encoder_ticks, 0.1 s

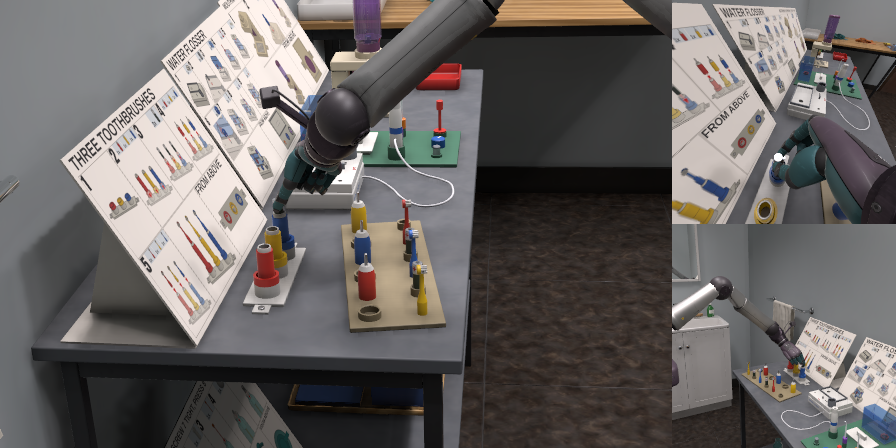R joints 12 60 8 69 110 -51 -24, 715 -218 99, 49 -15 -86, -29 -96 0, 3, tips 16 33 124, 16 57 126, 7 45 63, -10 43 56, -22 42 51. Torso joints 701. Base. Camera 817 1308 718, -11 -91 -40, -99 14 -5
2184,2736,2139,2831,3297,1462,1770,3,16,33,124,16,57,126,7,45,63,-10,43,56,-22,42,51,701,0,0,2048

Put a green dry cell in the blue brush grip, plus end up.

2183,2746,2137,2828,3292,1466,1778,0,17,45,120,18,45,121,7,45,63,-10,43,56,-21,42,50,701,0,0,2048
